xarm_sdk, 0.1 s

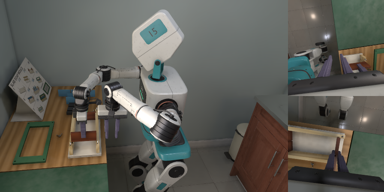R 466 97 130, 0 0 -100, -2 100 0, 12. L 324 228 229, 2 -5 -100, 100 2 2, 34. Base. Camera 372 1125 1004, -18 -84 -52, -98 16 7
right.set_servo_cartesian([466.0, 97.4, 130.2, 179.8, 0.3, -178.9])
right.set_gripper_position(77)
left.set_servo_cartesian([324.4, 228.1, 228.9, 178.8, 2.7, 91.0])
left.set_gripper_position(223)
base.move(0.0, 0.0, 0.0)

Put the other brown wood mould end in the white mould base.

right.set_servo_cartesian([465.2, 97.2, 127.0, 180.0, -0.2, -178.9])
right.set_gripper_position(0)
left.set_servo_cartesian([324.4, 228.0, 228.6, 178.8, 2.7, 91.0])
